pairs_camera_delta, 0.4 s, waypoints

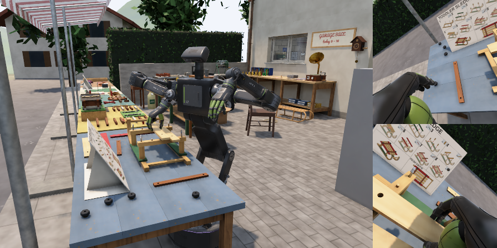R -189 26 1576, -2 97 25, -93 8 -37, 39, tips 14 16 124, 23 71 126, 6 71 125, -10 43 56, -22 42 51. L 159 -50 1301, 0 97 26, 69 -19 70, 96, tips 15 12 123, 21 -106 124, 4 -106 125, -13 -107 122, -28 -104 102. Base. Camera 592, 0 -97 -25

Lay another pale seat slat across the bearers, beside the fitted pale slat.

R: position x=+0 y=+9 z=+3 rotation rx=+0.1 ry=+0.1 rz=-0.5 grip=-15 thumb thumb_x=+5 thumb_y=+45 thumb_z=-16 index index_x=-2 index_y=-23 index_z=-7 middle middle_x=+0 middle_y=-21 middle_z=-8 ring ring_x=+0 ring_y=+0 ring_z=+0 little little_x=+0 little_y=+0 little_z=+0 | L: position x=+0 y=+0 z=+0 | base forward=+0 left=+0 turn_left=+0.0
